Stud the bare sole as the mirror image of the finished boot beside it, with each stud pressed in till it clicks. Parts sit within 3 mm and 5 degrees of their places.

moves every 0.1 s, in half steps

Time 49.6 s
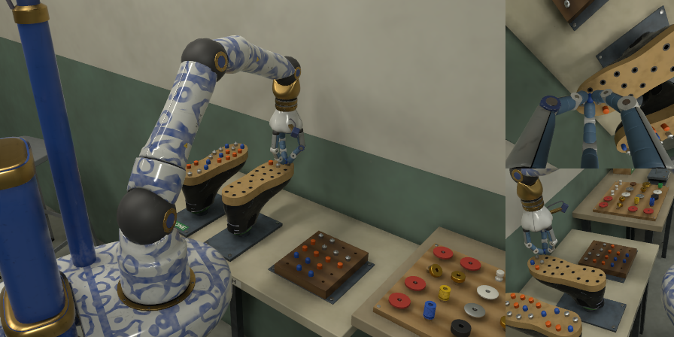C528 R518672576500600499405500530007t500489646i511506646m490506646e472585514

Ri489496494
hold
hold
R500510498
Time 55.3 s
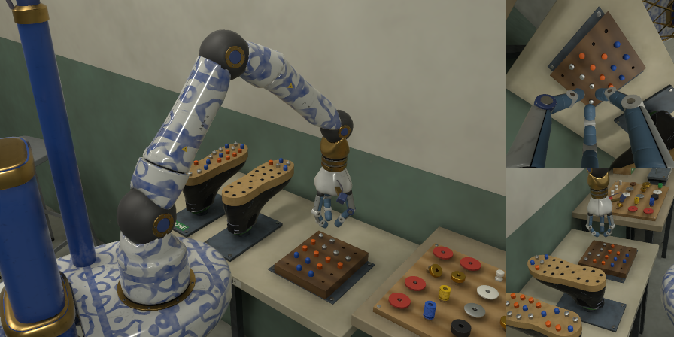C528 R545689518500600500409500542020t500482647i516509647m485509647e484576494

R534568426
R523570446498504500500
R515566464
R506556483500502498500
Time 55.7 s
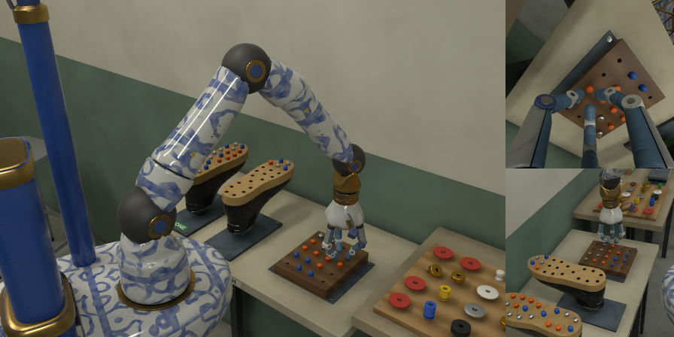C528 R549704507499600499410500544020t500482647i516509647m485509647e495582493

R501544496
R500528500
R500518500
R500508500
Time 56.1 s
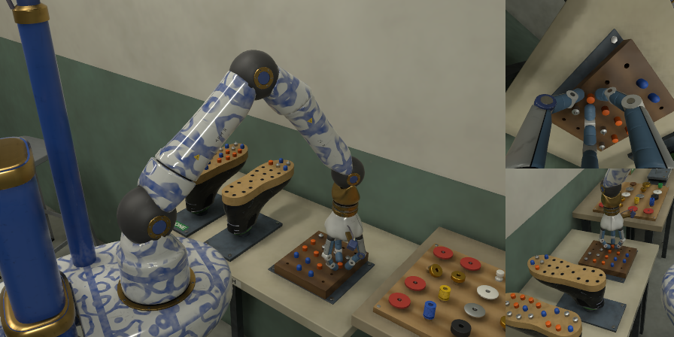C528 R550710507500600500410500545020t500482647i516509647m485509647e498586493

hold
hold
Rt500505500i495497500m504497500
hold
Rt500505500m504497500
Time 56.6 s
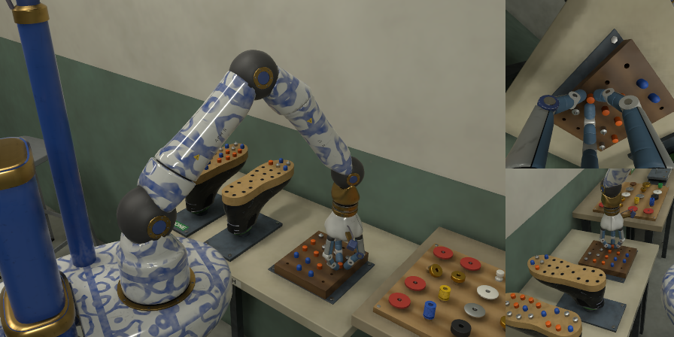C528 R549710507500600500410500545012t500486647i513507647m488507647e498586493

Rt500505500i495497500m505497500
Rt500505500i497499500m503499500
Rt500501499i498499499m502499499
Rt500504497i493497496m506497496
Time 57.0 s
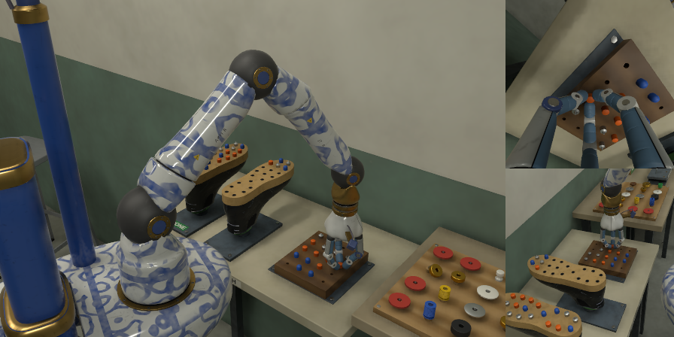C528 R549710507500600500410500545010t500488647i512506647m488506647e498586493

Rt500507496i489494494m510494494
Rt500509495i488493493m512493493
Rt500508496m511494494
R500496500
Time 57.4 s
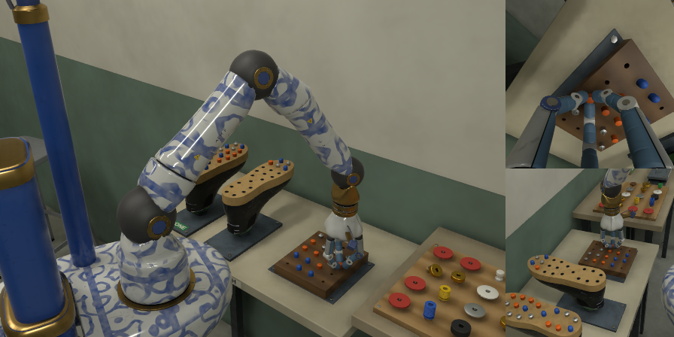C528 R549710507500600500410500545008t500489646i511506646m489506646e498586493

R500488500i489494494
R500474500
R500462500e480482499
R497450505
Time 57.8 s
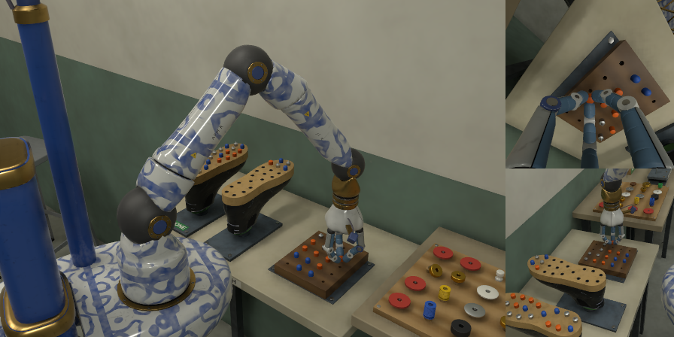C528 R549703507500600500410500545008t500489646i511506646m489506646e495583493

R490436516
R480430532
R467432550
R460438564
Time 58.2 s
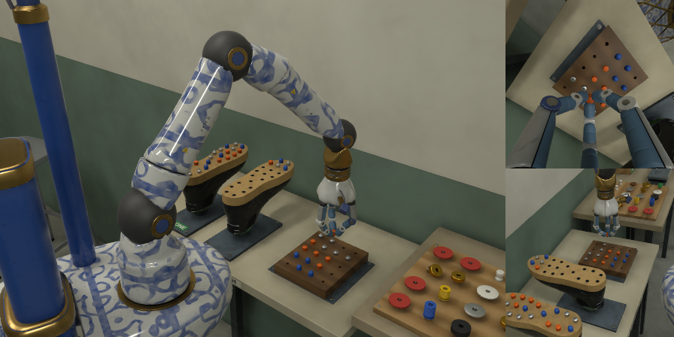C528 R544689516500600500411500545008t500489646i511506646m489506646e486576492

R456442572
R453448575
R451454577
R450458579e462494520
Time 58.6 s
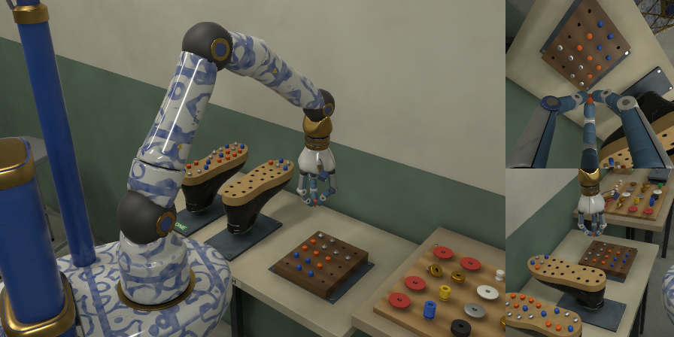C528 R533677532500600500411500545008t500489646i511506646m489506646e477572494

R450462579
R448466580
R448468580
R447474582
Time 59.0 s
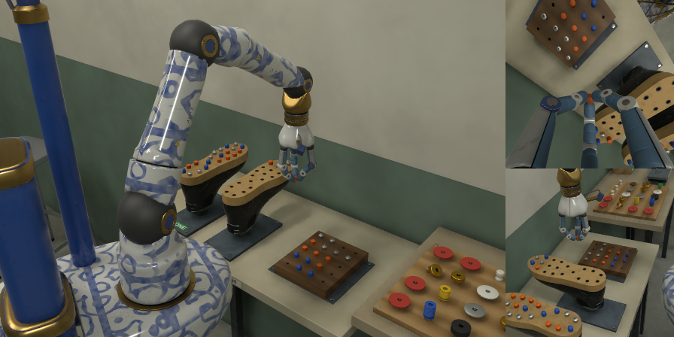C528 R522670550500600500411500545008t500489646i511506646m489506646e470572499

R447482584
R446490586500500500500
R446496586
R447504582e481528545
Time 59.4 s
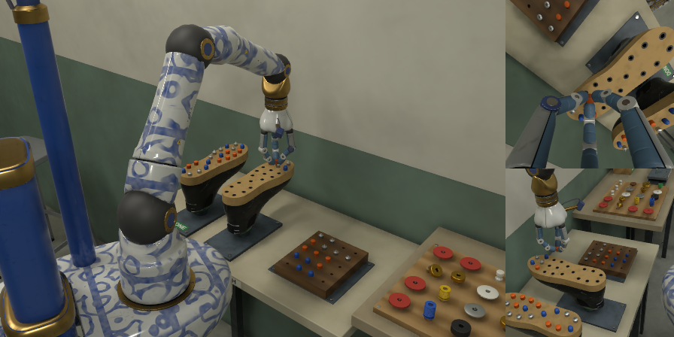C528 R510668569500600499411501545008t500489646i511506646m489506646e467576506

R452510573
R461516559
R477522538
R490518518
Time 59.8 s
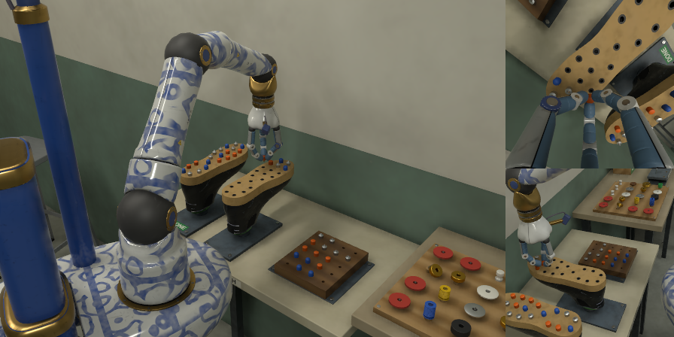C528 R503671580500600499411500545008t500489646i511506646m489506646e464582514

R495508505
hold
R500500500
hold
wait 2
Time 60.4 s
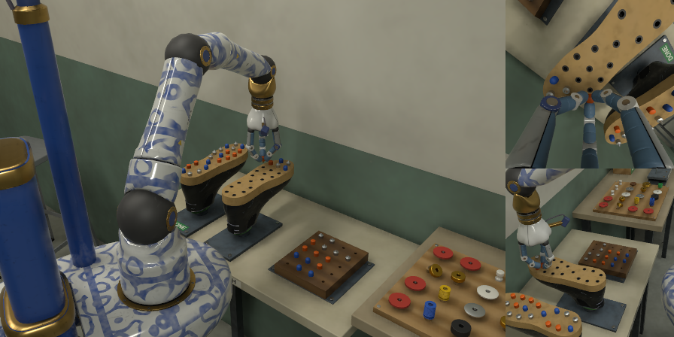C528 R503672581500600500411500545008t500489646i511506646m489506646e464582515

R500510500
R500522500
R500524500
R500518498
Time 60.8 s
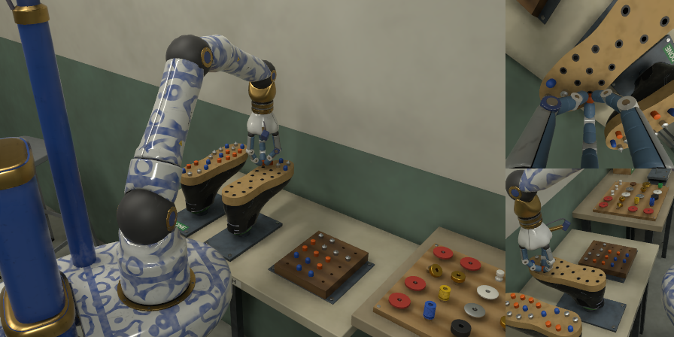C528 R503676581500600500411500545008t500489646i511506646m489506646e465583516

hold
hold
hold
R500500500t500504498i494497497m506497497
R500502500t500501500i499500500m501500500
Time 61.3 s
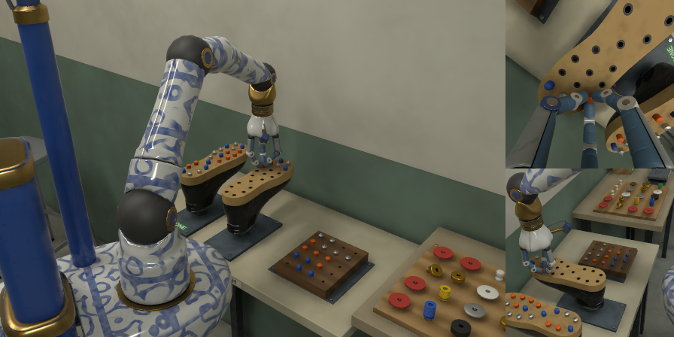C528 R503677581500600500411500545008t500488646i511506647m489506646e465584516

Rt500499500i501500500m499500500
Rt500498500i501501500m498501500
Rt500498499i502501499
Rt500497500i502501500m498501500
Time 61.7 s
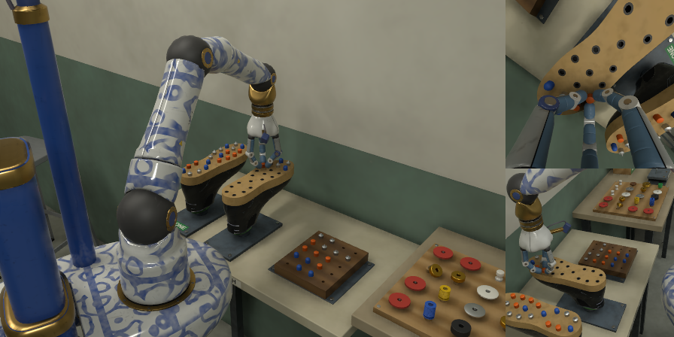C528 R503677581500600500411500545012t500486646i513507646m487507647e465584516

Ri502501500m498501500
R500498500i502501500
R500488500t500499500m499501500
R500478500t500499500i501501500
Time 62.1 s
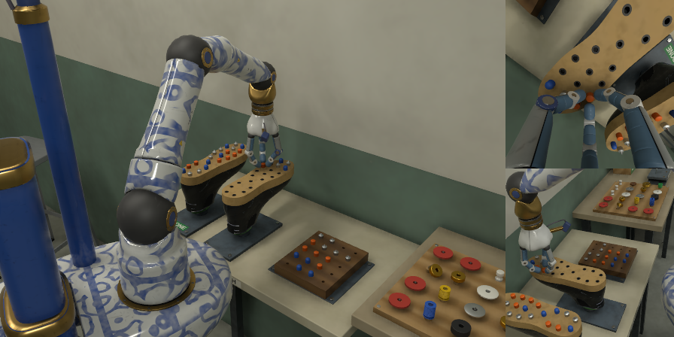C528 R503676581500600500411500545017t500484646i515508646m486508647e465583516

R500484500t500499500
hold
R500500500t500499500
hold
Rt500502500i498499500m503499500
Rt500505500i496498500m505498500
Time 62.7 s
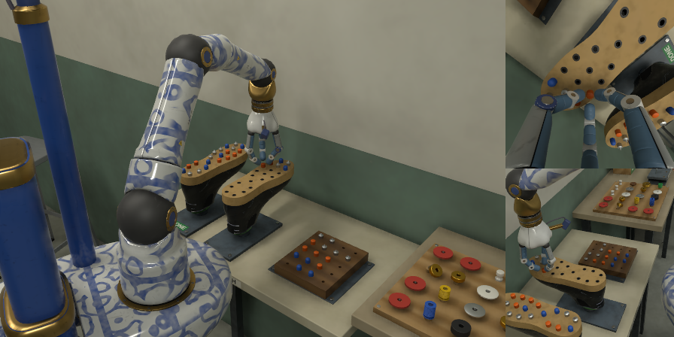C528 R503674581500600500411500545016t500484646i514508647m486508647e464583515

hold
Rt500505500i496497500m505497500
Rt500505500i496497500m505497500
Ri496497500m505497500
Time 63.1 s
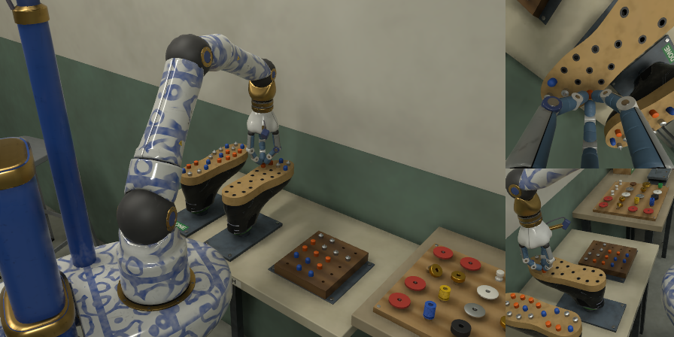C528 R503674581500600500411500545004t500490646i510505647m492505647e464583515

Rt500505500i495498500m505497500
Rt500505500i495498500
R500500500t500503499i495498498m505497497
R500510500t500504498i494496497m507495496
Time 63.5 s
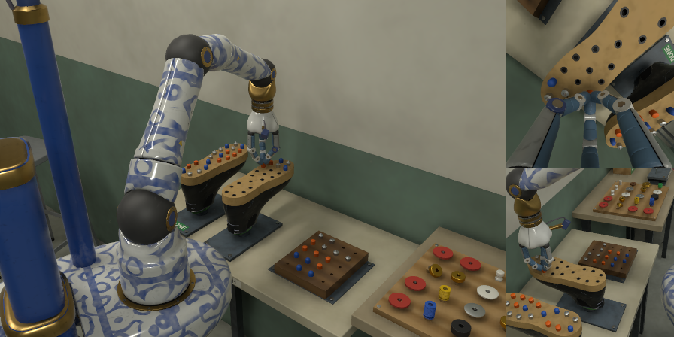C528 R503675581500600500411500545000t500492647i507504648m494504648e464583515

R500522500t500505497i493496496
R500526498t500511495i487493492m514491492
R502534499t500523485i472484477m529483476
R502534499t500534474i461478459m540477458
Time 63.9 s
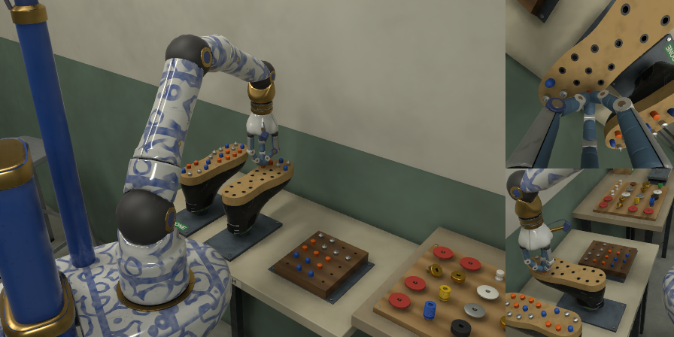C528 R502676581500600501410500545000t500494646i507503647m494503647e465583516

Rt500534472i459478456m541477454
hold
hold
R502510499t500530476i462479461m538478460
R505486495t500515489i478488482m522488481
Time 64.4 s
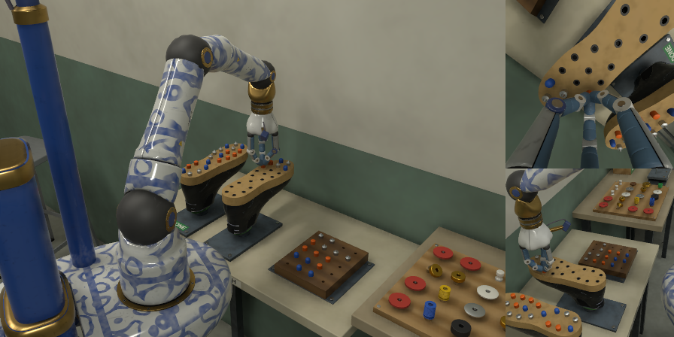C528 R502676581500600500410500545000t500494646i507503647m494503647e465583516

R515468479498502500500t500496498i500501496m499501496
R527456457500504500500t500488501i509505500m490506500
R538468435500506500500i509506501e501466463
R548484421500506500500t500492502m492505502
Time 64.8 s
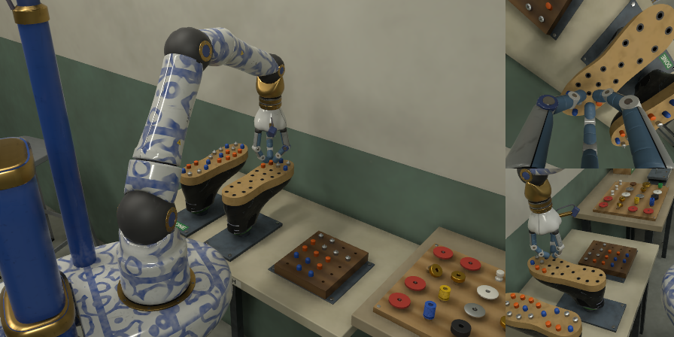C528 R509669570500600500412500548015t500484646i513507646m487508646e465578509

R552496414500506500500
R554504412498506500500
R552512414498506500500
R550520413500506500500
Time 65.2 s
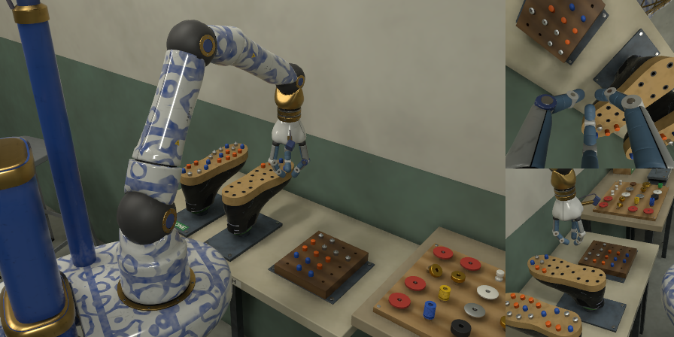C528 R520670551500600500414500552019t500482647i515509646m485509647e468572500

R549528415500508500500
R548536419498508500500e519500488
R547544423498508500500
R545548424498508500500
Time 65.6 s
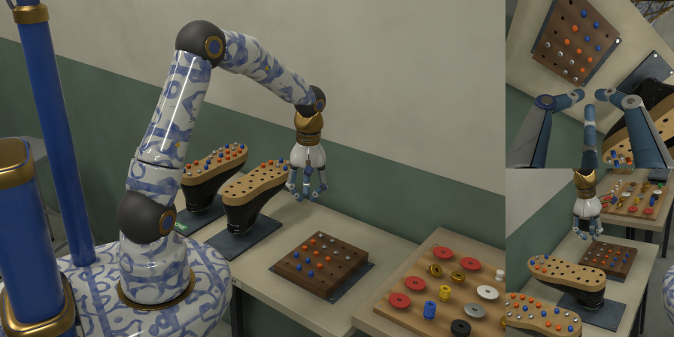C528 R531679533500600500418500557019t500482647i515509646m485509647e473572496

R543554424500506500500
R542560428500506500500
R538566435500506500500
R532572442498506500500
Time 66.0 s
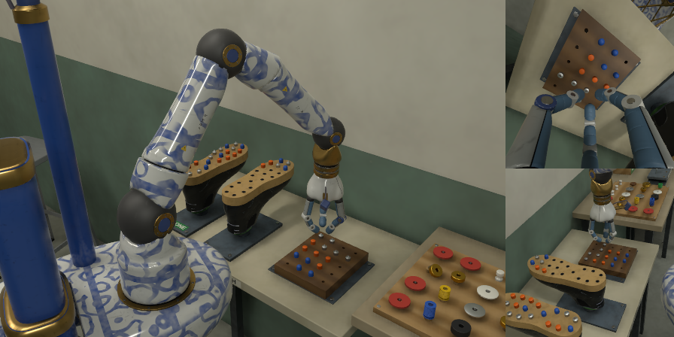C528 R540693518499600500420499560019t500482647i515509646m485509647e483576495

R524570459499506498500
R514564477500504498500e534530514
R505554489e525528516
R501544496
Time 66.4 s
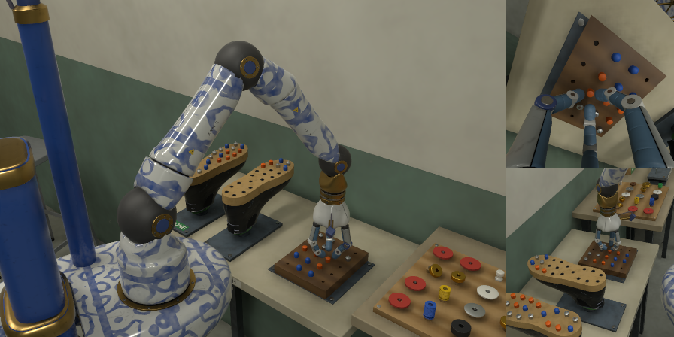C528 R543707513500600500422500562019t500482647i515509646m485509647e491582497

R500530500
R500518500
hold
hold
Rt500503500i498499500m502498500
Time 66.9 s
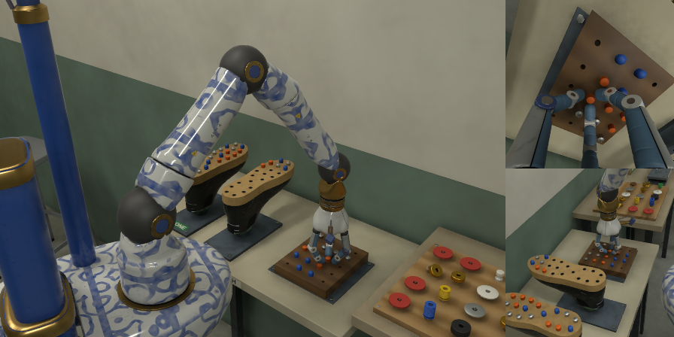C528 R543710513500600500422500562019t500483647i515509646m485509646e493585498

Rt500505500i496498500m504497500
hold
R500502500t500505500i496498500m499500500
Rt500505500i496497500m499500500
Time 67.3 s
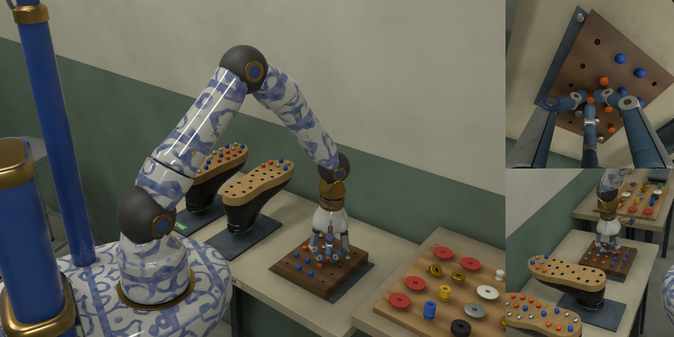C528 R543710513500600500422500562012t500488647i512507647m486508647e493585498

Rt500501499i499499499m502499499
Rt500503498i495496497m507496497
Rt500506496i491494494m511494495
R500500500t500508496i489493494m511494495
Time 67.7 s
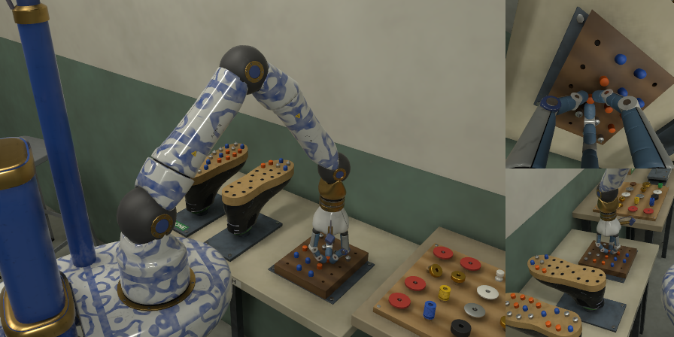C528 R543710513500600500422500562008t500489646i511507646m489506646e493585498

R500492500i490493494m509495495
R500480500t500506497i492494495m507496496
R500468500t500505498i494495497m506497498
R500456502
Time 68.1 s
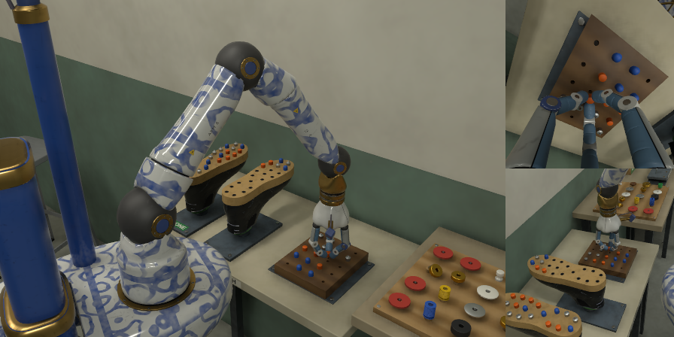C528 R543705513500600500422500562008t500489646i511506646m488506646e491583497

R496442509500498500500
R489432520500494500500i494495496m506497497
R479428538500492500500
R471430553500490500500t500507497i492494495m508497496
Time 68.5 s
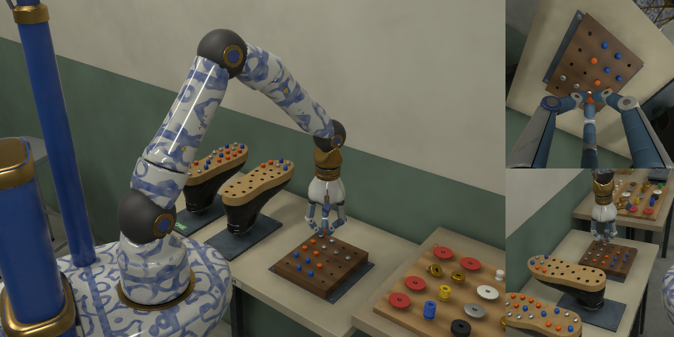C528 R539690519500600500419500559008t500489646i511506646m489506646e483576494

R466436564500490502500t500508496i491493495m509496495
R463442569500490502500i491493494e460488511
R460448573500488500500
R459450577500486500500
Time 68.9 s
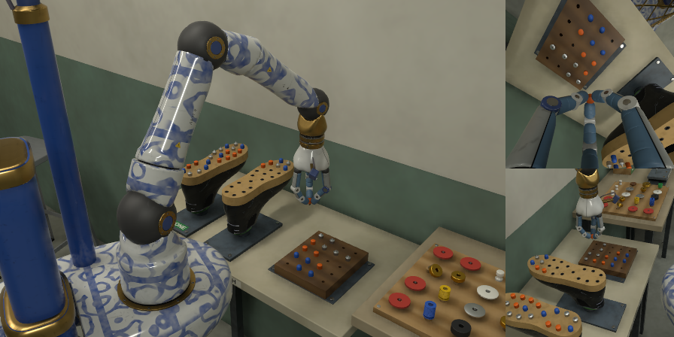C528 R531677535500600500414500551008t500489646i511506646m489506646e474572496

R459456578500486500500t500506496i492494495m507496496
R456462580500488500500t500505497i494495496m506497497
R456468582500488500500m505497497
R455476584500486502500i494495497
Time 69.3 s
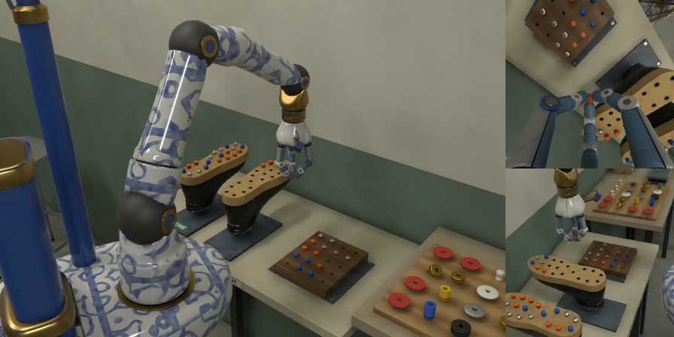C528 R521669553501600499409501543008t500488646i511506646m489506646e470572499

R455486584501488502500
R453496585502488500500i494495496m506497497e486522540
R455506578500490500500e485526544
R461512569500490500500m505498497
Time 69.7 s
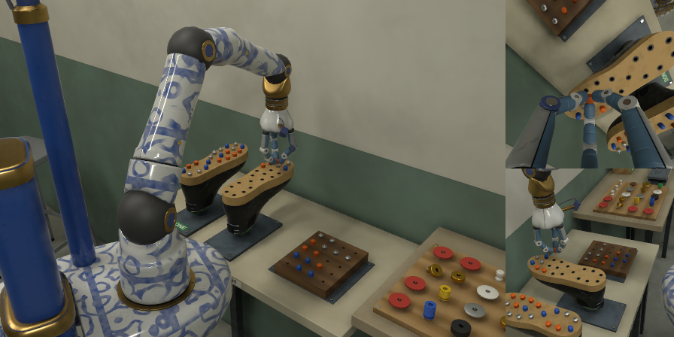C528 R511669571500600499406500535008t500489646i511506646m489506646e467577508

R476518548502492500500t501505498
R486522525502494500500t501505498
R493514511502496500500t501506497i493494496m506497497
hold
